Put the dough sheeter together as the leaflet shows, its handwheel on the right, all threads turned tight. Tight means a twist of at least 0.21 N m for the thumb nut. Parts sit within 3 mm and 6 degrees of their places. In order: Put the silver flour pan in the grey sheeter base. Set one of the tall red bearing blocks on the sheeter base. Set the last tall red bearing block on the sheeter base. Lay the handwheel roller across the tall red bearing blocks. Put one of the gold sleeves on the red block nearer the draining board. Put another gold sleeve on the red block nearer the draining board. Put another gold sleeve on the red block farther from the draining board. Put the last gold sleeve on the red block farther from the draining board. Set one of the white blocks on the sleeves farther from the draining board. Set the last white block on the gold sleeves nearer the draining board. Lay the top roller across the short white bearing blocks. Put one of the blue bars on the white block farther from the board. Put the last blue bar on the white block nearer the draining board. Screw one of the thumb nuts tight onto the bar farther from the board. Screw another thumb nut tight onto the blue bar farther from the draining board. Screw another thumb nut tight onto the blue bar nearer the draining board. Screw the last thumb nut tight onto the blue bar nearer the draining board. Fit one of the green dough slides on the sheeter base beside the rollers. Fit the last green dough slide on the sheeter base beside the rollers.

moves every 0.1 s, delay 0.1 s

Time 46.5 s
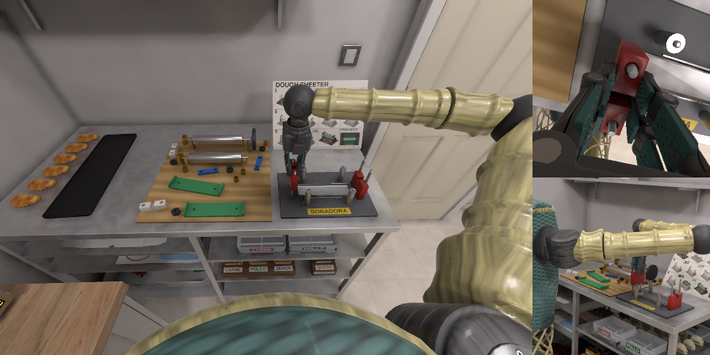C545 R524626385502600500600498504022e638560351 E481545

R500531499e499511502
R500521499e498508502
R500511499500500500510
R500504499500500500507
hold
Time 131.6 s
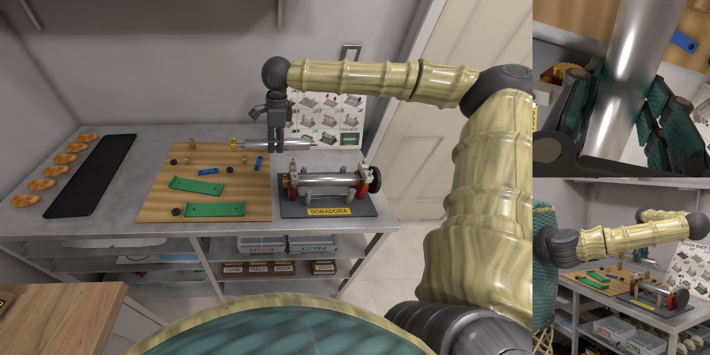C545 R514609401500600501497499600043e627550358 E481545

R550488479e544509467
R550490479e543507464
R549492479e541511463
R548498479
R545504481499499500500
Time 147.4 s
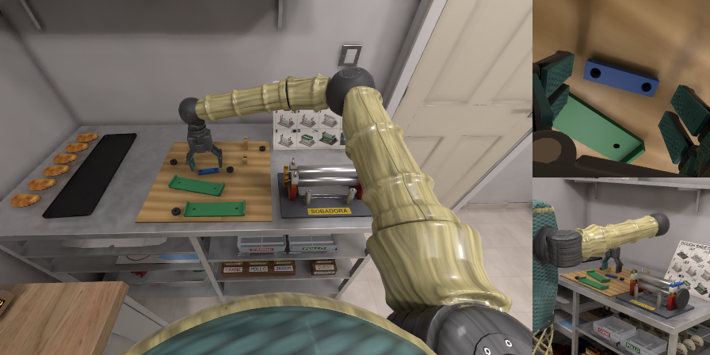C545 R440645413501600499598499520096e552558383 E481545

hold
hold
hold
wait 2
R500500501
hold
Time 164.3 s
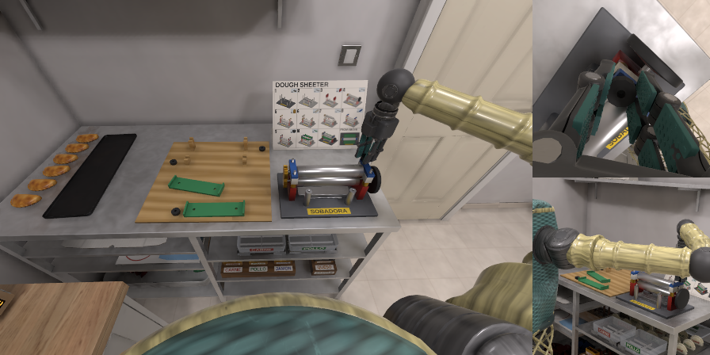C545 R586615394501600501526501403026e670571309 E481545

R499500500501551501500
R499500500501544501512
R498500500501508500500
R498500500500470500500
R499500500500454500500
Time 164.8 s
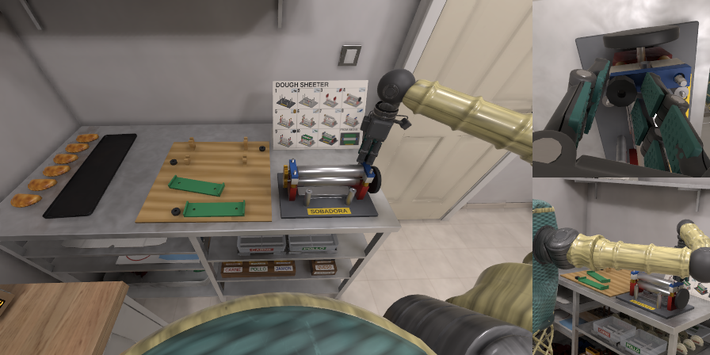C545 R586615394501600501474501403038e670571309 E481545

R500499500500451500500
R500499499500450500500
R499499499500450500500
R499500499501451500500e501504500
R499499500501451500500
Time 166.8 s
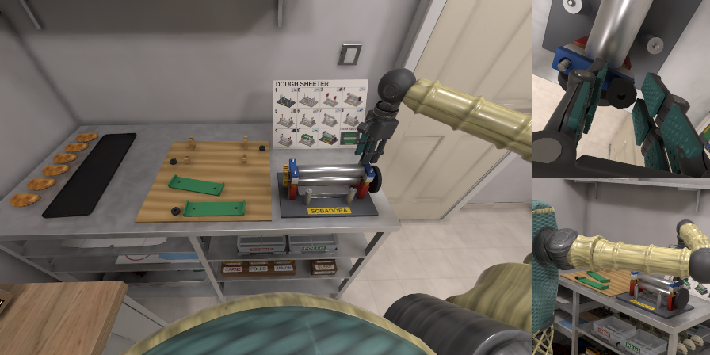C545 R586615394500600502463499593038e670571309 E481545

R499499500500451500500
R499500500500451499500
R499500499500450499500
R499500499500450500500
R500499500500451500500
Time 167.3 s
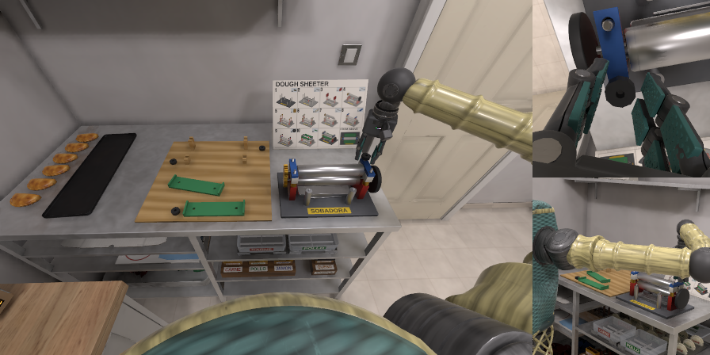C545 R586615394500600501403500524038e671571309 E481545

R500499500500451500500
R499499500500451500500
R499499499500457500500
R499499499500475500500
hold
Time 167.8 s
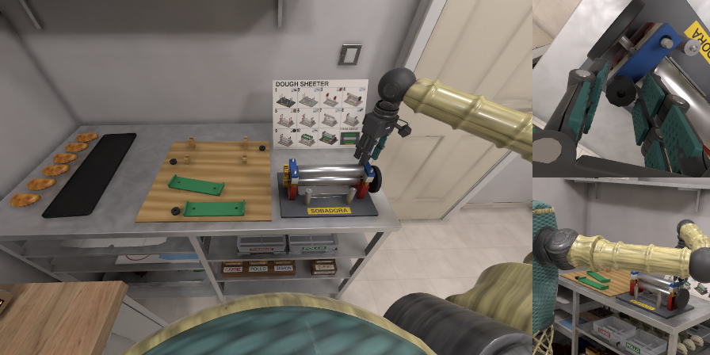C545 R586615394500600501418500442038e670571309 E481545

hold
R499500500500521500482
R499500500500542500500
R500499499500549500500
R499499499500550500500
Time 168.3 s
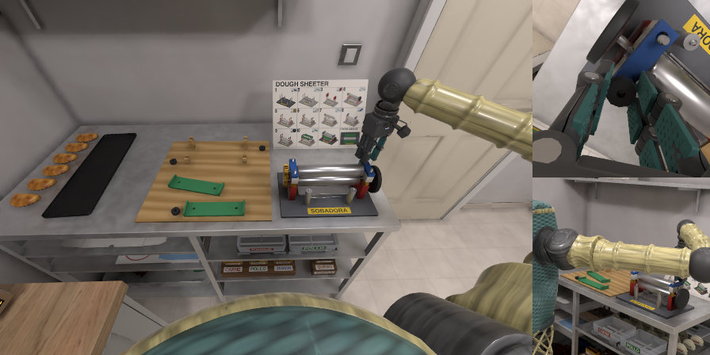C545 R586615394500600501403500477026e670571309 E481545

R499499499500550500500
R499499499500550500493
R499499499500549500504
R498499499500549500500
R498499499500550500500
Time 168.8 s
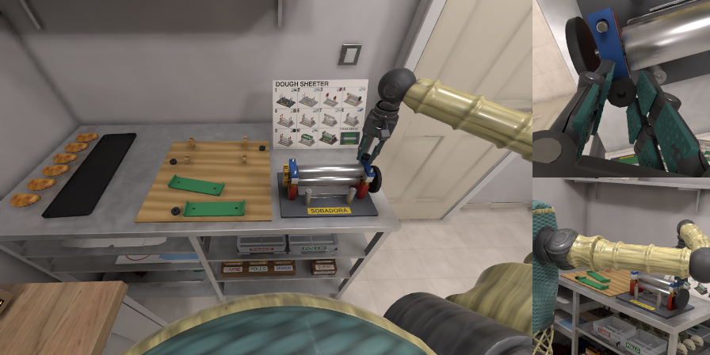C545 R586615394500600501424500565025e670571309 E481545

R498499499500550500500
R498499499500550500500
R498499500500549501500
R499499500500549501500
R499499500500550500500
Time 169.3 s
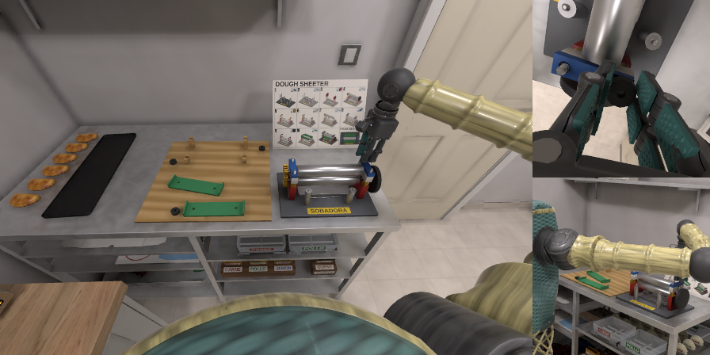C545 R586615394500600501509499600025e670570309 E481545

R498499500500550500500
R498499500500550501500
R499499500500549501500
R499499500500549500500
R499499500500550500500
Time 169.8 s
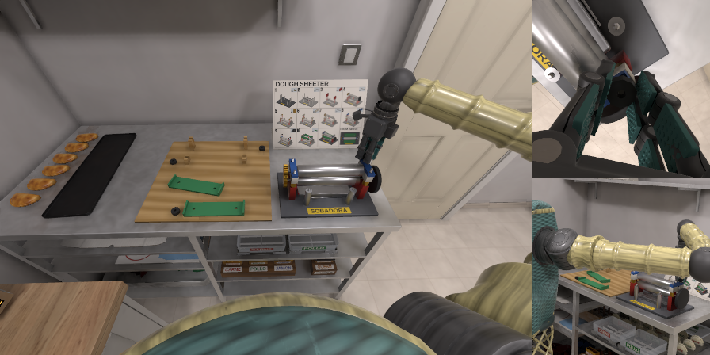C545 R586615394500600501586499551025e670570309 E481545

R499499500501550501500
R499499500501550500500
R499499500500550500500
R499499500500549501500
R499499500500549501500
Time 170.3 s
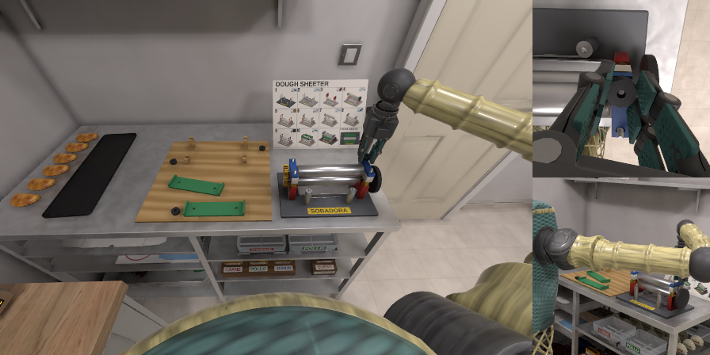C545 R586615394501600501591500459025e670570309 E481545

R499499500500550501500
R499499500500550500500
R499499500500550500500
R499499500501550501500
R499499500501549500500
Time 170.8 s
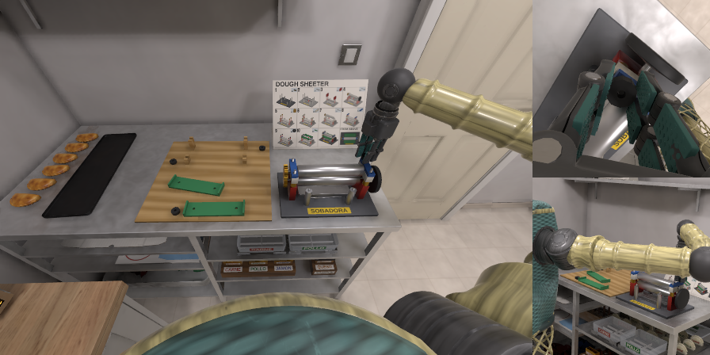C545 R586615394500600501520501402025e670570309 E481545

R499499499500549500500
R499499500500537500512
R499499499501500500500
R499499499501466500500
R499500500500452500500
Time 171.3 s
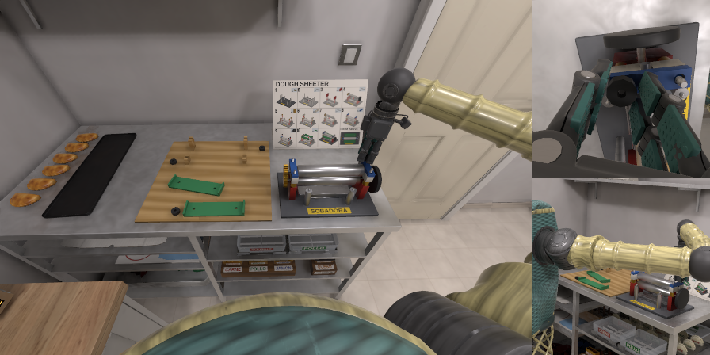C545 R586615394500600502477502403038e671570308 E481545

R499500500500450500500
R499499500500450500500
R500499499500450499500
R500499499500451499500
R499500500500451500500
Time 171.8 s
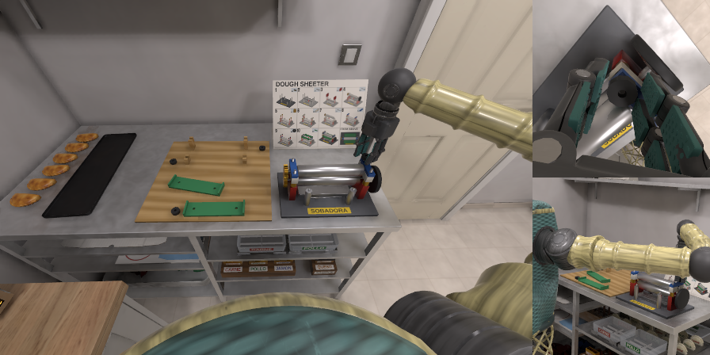C545 R586615394500600501566501425038e671570309 E481545

R499500500500450500500
R500500499500450499500
R500499499500451499500
R499499500500451500500
R499500500500450500500
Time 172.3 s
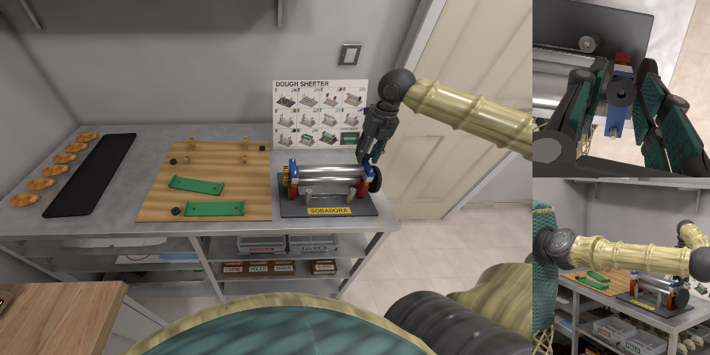C545 R586615394500600501600500509038e671570309 E481545

R499500499500450500500
R499499499500451500500
R499499500501451500500
R499499500501450499500
R500499499500450499500
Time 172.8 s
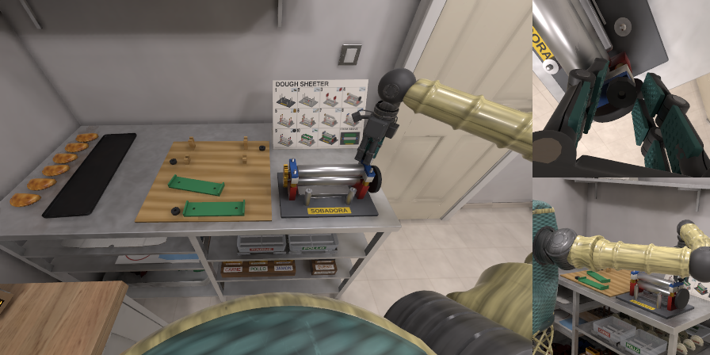C545 R586615394500600501551499586038e671570309 E481545

R500499500500451500500
R499500500500451500500
R499500499500451499500
R499499499500451499500
R499499500500450500500
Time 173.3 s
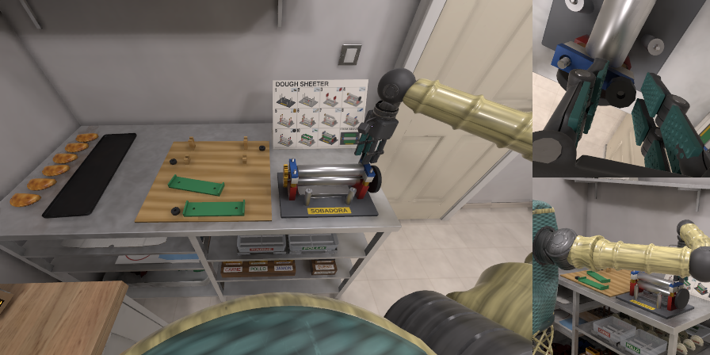C545 R586615394501600501460499592038e670570309 E481545

R500500500500450500500
R500500499500451500500e501504500
R499500499500451500500
R499499500500450500500
R499498500501450500500
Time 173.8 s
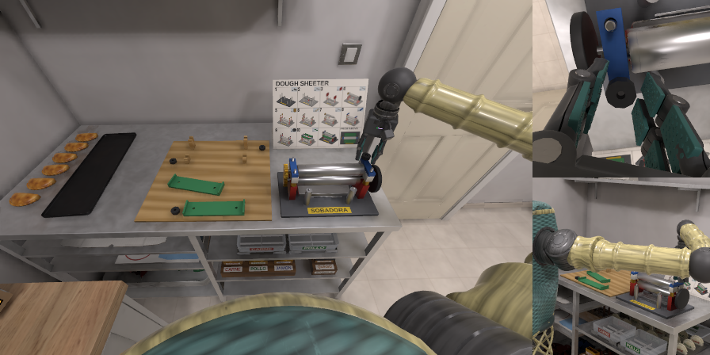C545 R586614394500600501402500520038e670570309 E481545

R499500499500451500500
R500500499500451499500
R499499500500460499500
R499499500500480500500
hold
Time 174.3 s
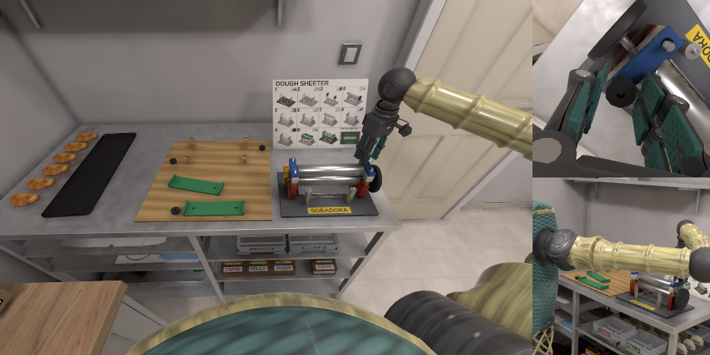C545 R586614394501600501419501442038e670570309 E481545

hold
R499500500500500500500
hold
hold
R500499499500521500482
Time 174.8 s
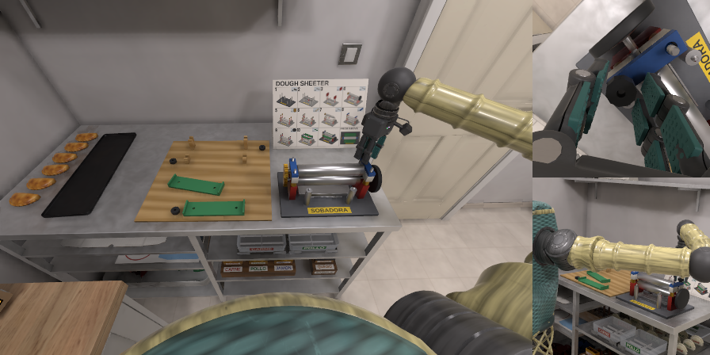C545 R586614394500600501420501441038e670570309 E481545

R500499499500542500500
R499499499500549500500
R499499499500550500500
R499499499500550500500
R499499499500549500493
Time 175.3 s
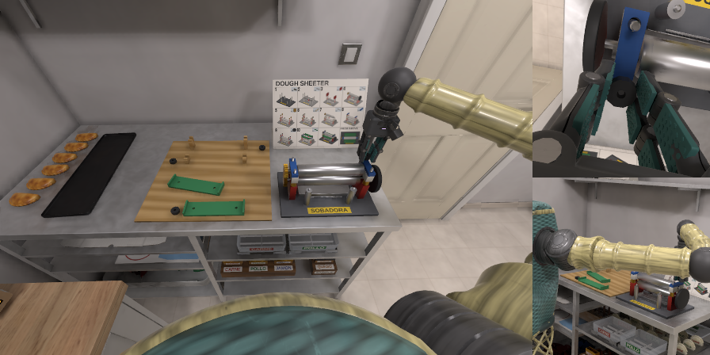C545 R586614394500600501403500525025e670570308 E481545

R499499499500549500504
R499499499500550500500
R499499499500550500500
R499499499500550500500
R499499499500550500500
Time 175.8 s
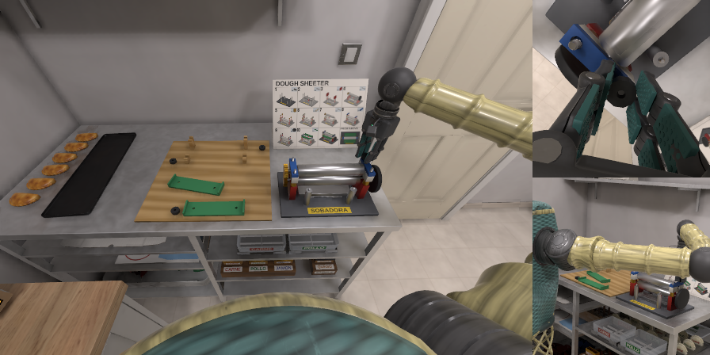C545 R586614394500600501463499593025e670570309 E481545

R499499499500549500500
R499499499500549500500
R499499499500550500500
R499499499501550501500
R499499499501549501500
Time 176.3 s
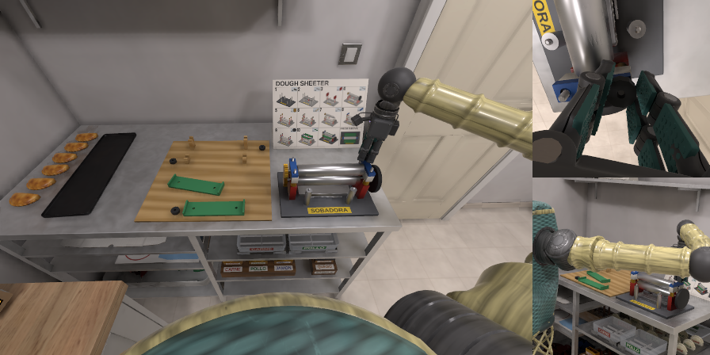C545 R586614394500600501554499584025e671570308 E481545

R499499499500549500500
R499499499500550500500
R499499499500550500500
R499499499500549500500
R499499499500549501500
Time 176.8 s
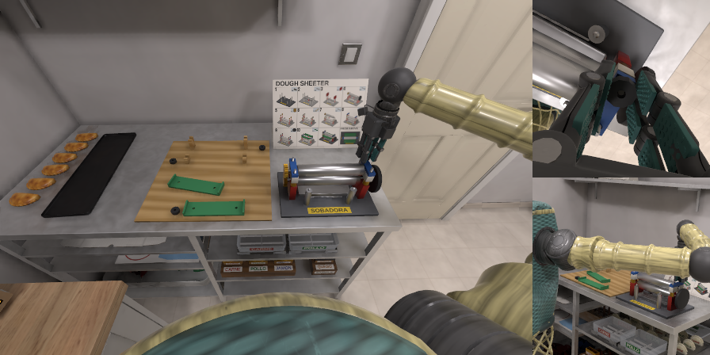C545 R586614394501600501600499505025e670569308 E481545

R499499499500550501500
R499499499500550501500
R499499499500550501500
R499499499500549501500
R499499499500549501500
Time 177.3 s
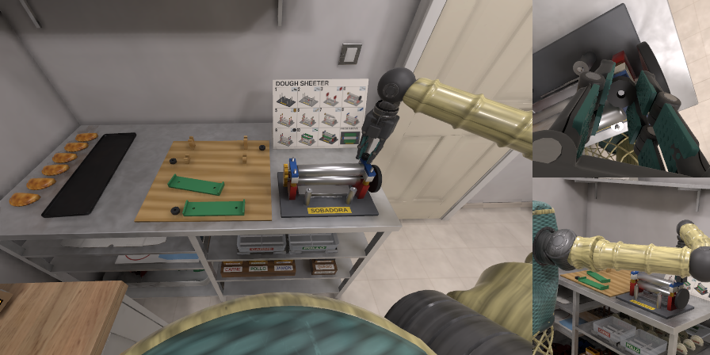C545 R586615394501600501563500422025e670569309 E481545

R499499499501550501500
R499499499501550501500
R499499499501550501500
R499499499501549501500
R499499499501537500513
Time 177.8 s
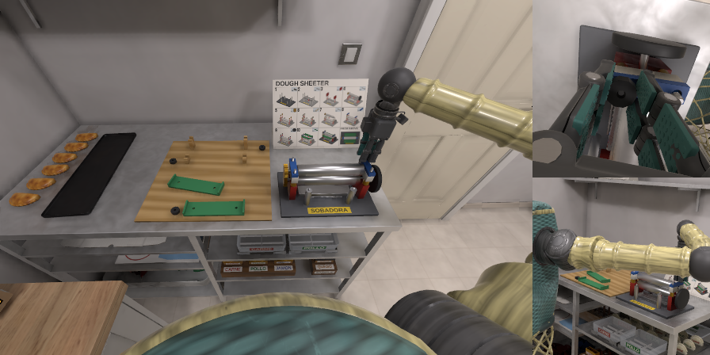C545 R586615394500600501473501404025e670569308 E481545

R499499499500499500500
R499499499500465500500
R499499500501452500500
R499500500501451500500
R500500500500451500500
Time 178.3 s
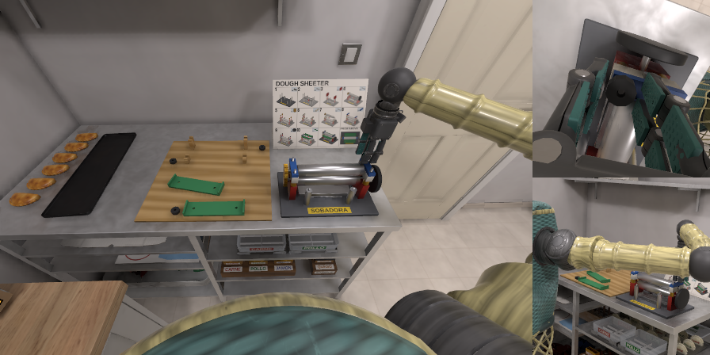C545 R586615394500600502524501403038e671569308 E481545

R500499500500450500500
R499499500500450499500
R499499499500451499500
R499499499500451500500
R499499499500450500500
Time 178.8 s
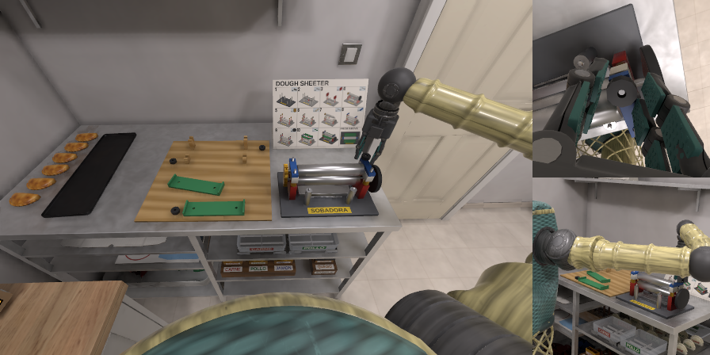C545 R586614394500600501593500463038e671569308 E481545

R500500500500450500500
R499500500500451499500
R499499500500451499500
R499499499500450500500
R500500499500450500500
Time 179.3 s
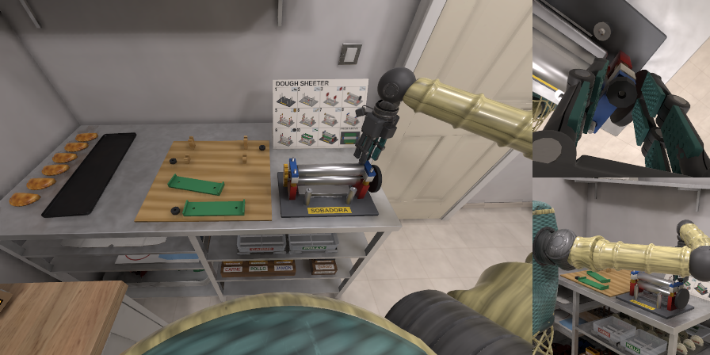C545 R586614394500600501584499554038e671569309 E481545

R500500499500451500500
R499500500500451500500
R499499500500450500500
R499499499501450500500
R499500499501451500500
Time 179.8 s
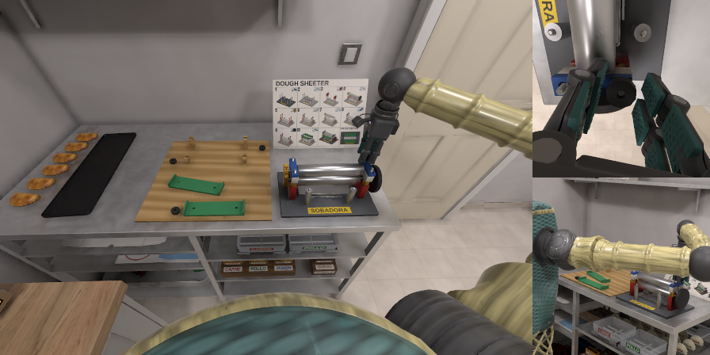C545 R586614394500600501505499600038e671569308 E481545

R500500500500451499500
R500499500500451499500
R499499500500450500500
R499499499500450500500
R499499499500451500500
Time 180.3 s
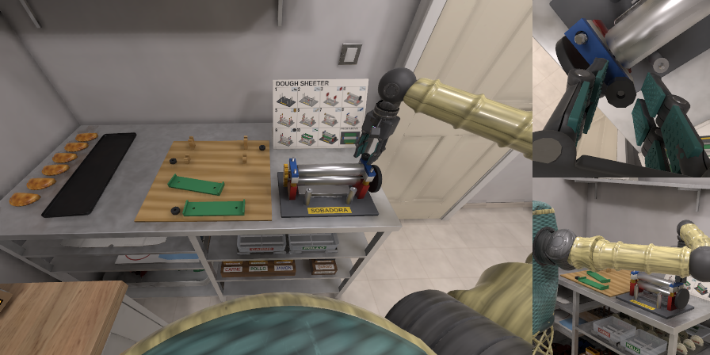C545 R586615394500600501422500563038e670569309 E481545

R499499500500451500500
R499499500501450500500
R499500500501450500500
R500500499500451499500
R500499500500451499500
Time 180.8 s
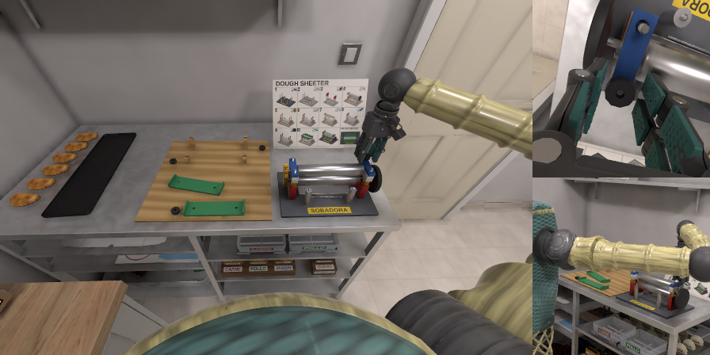C545 R586615394500600501404501473038e670569308 E481545

R499499500500460500500
R499499499500480500500
hold
hold
R499500500500521500482
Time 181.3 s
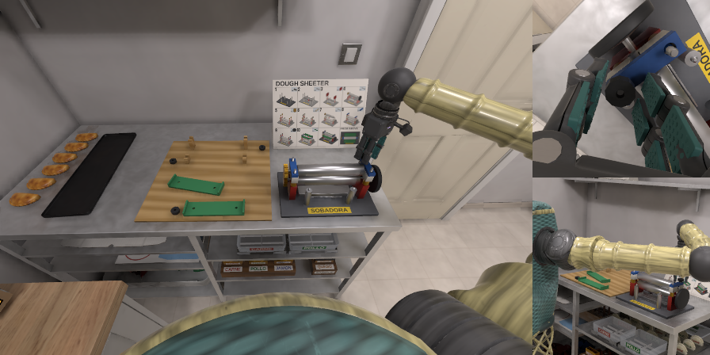C545 R586614394500600501420501441038e671569308 E481545

R500500500500542500500
R500499500500549500500
R499499499500549500500
R499499499500550501500
R499499499500550501493
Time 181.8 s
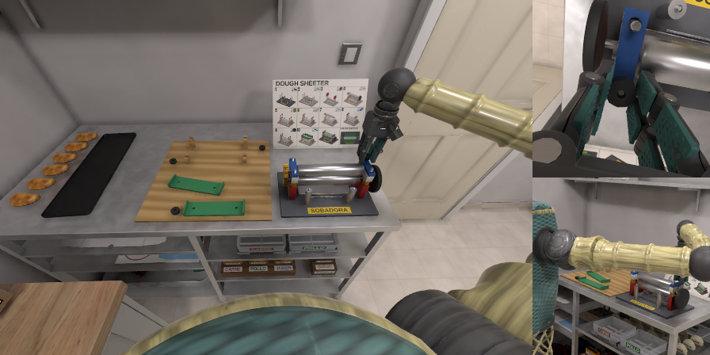C545 R586615394500600501403500524025e671569308 E481545

R499499499500549500504
R499499499500549500500
R499499499500550500500
R499499499500550500500
R499499499500549501500
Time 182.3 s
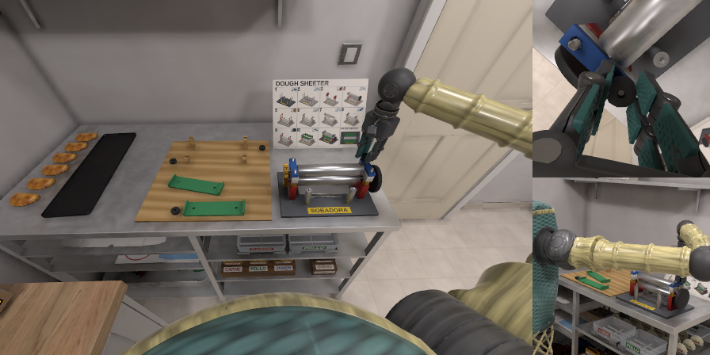C545 R586615394501600501463499593025e670569308 E481545

R499499499500549501500
R499499499500550500500
R499499499500550500500
R499499500500550500500
R499499500500549500500
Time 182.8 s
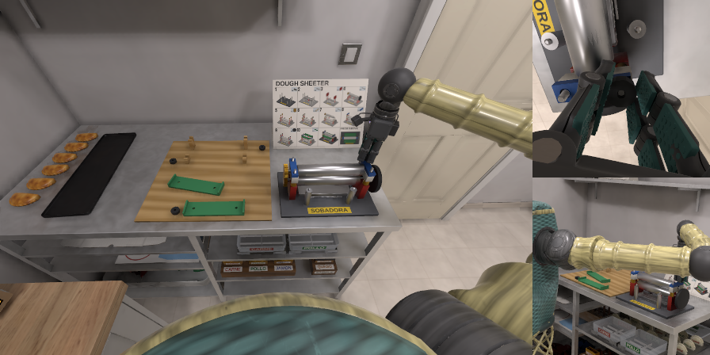C545 R586615394501600501554499584025e670569308 E481545

R499499500500549500500
R499499499500550501500
R499499499500550501500
R499499499500550500500
R499499500500550500500
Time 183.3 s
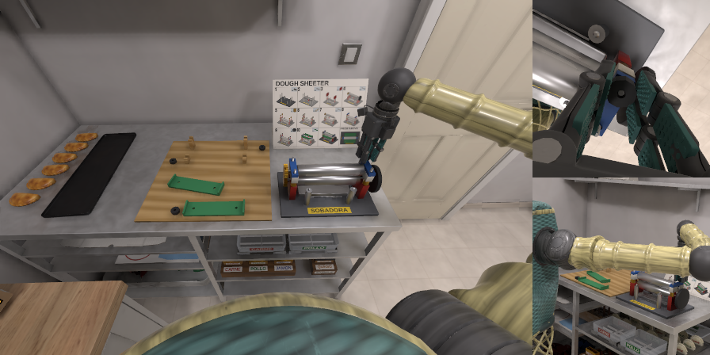C545 R586615394501600501600499505025e670568308 E481545

R499499500500549501500
R499499500500549501500
R499499499500550501500
R499499500501550501500
R499499500501549500500
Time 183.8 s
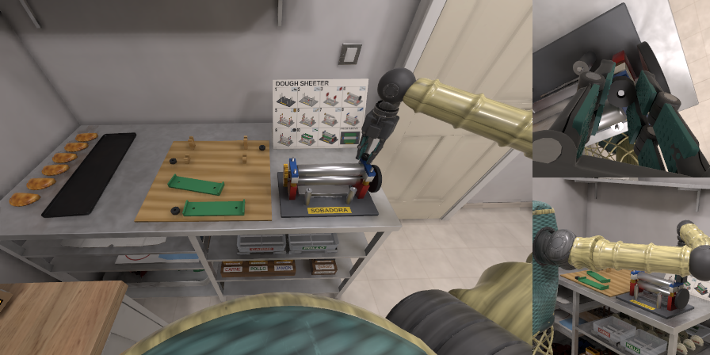C545 R586615394501600501563500422025e670568308 E481545

R499499500501549500500
R499499500501550501500
R499499499501550501500
R499499499501549500500
R499499499500537500513
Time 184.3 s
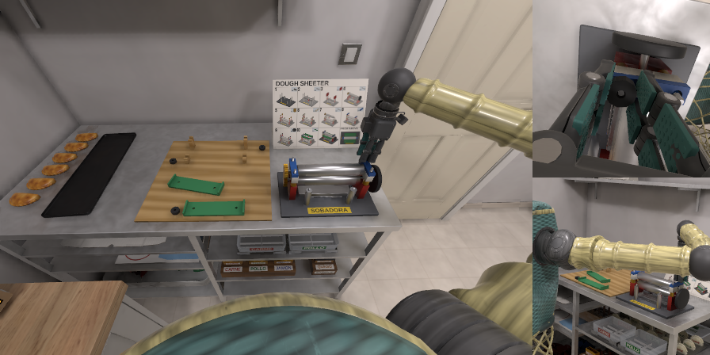C545 R586615394500600501474501404025e670568308 E481545

R499499499500500500500
R499499500501465500500
R499500500501452500500
R500500499500450500500
R500500499500450499500
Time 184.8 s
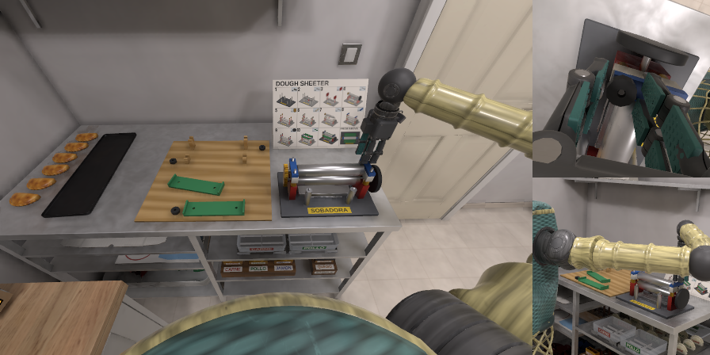C545 R586615394500600501524501403038e671569308 E481545

R499500500500451499500
R499499500500451500500
R499499500500450500500
R499499499500450500500
R499500499500451500500
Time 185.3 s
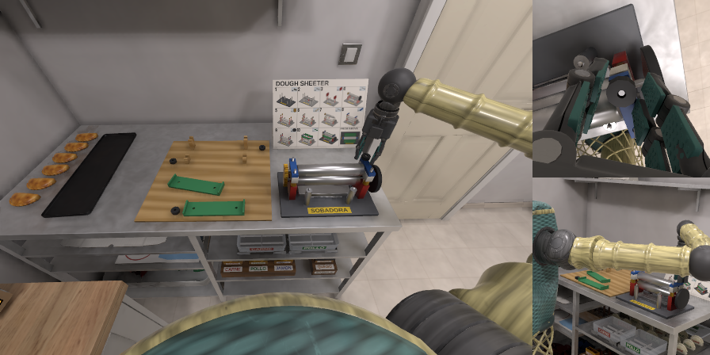C545 R586615394500600501593500463038e670568308 E481545

R499500500500451500500
R500499500501450499500
R500499500501450499500
R499499499500451500500
R499499500500451500500
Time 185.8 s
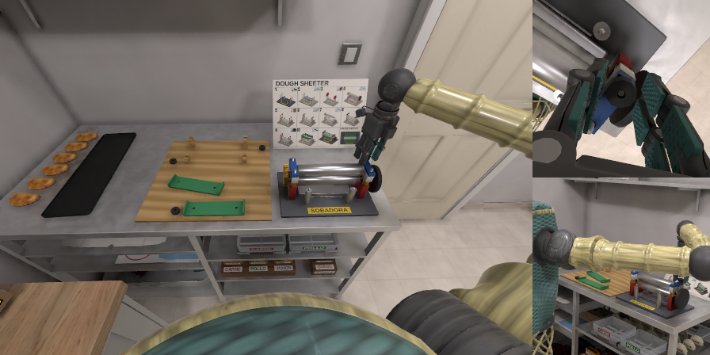C545 R586615394500600501584499554038e671568308 E481545

R499500500500451499500
R499500499500450499500
R499499499500450500500
R500499500500451500500
R500499500500451500500
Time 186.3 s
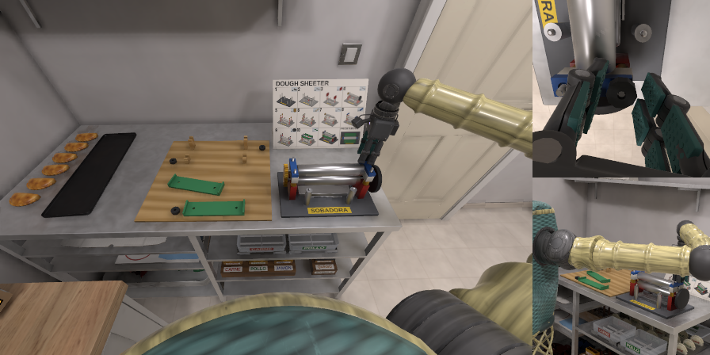C545 R586615394500600501506499600038e670568308 E481545

R499499500500450500500
R499499499500450500500
R499500499501451500500
R499500499501451500500
R500499500500450499500
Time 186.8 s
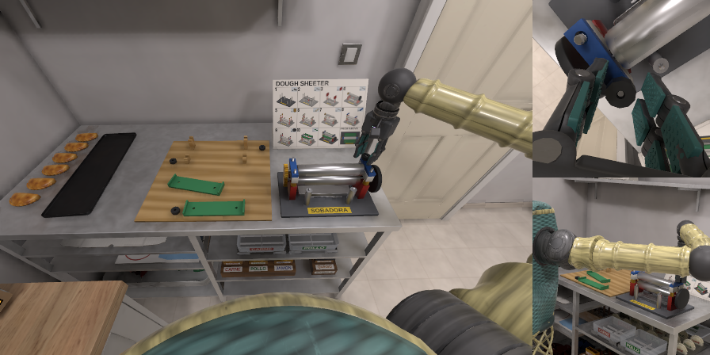C545 R586615394500600501422499563038e671569308 E481545

R500499500500450499500
R499500500500451500500
R499500499500451500500
R499499499500450500500
R499499500500450500500
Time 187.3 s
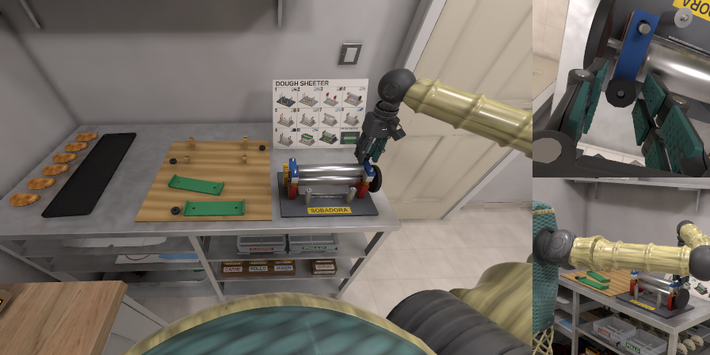C545 R586615394500600501404500473038e670568308 E481545

R499499500500460500500
R499500499500480500500
hold
R500499500
R500499500
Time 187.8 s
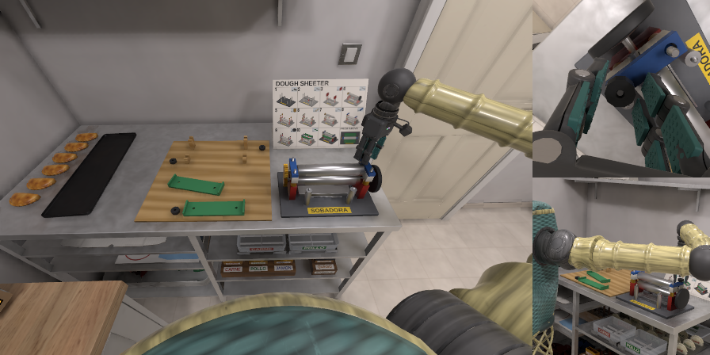C545 R586615394500600501420500440038e671568308 E481545

hold
hold
R499499499
hold
R499500499
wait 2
R499499500500521500482
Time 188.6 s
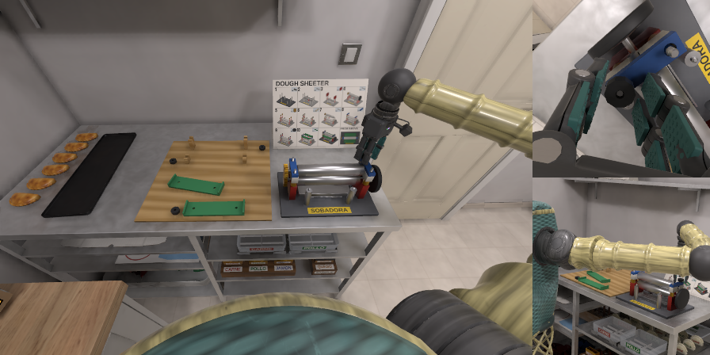C545 R586615394500600501420500440038e671568308 E481545

R499499500500542500500
R500499500500548500500
R499499499500548500500
R499499499500549500500
R499499499500549500493
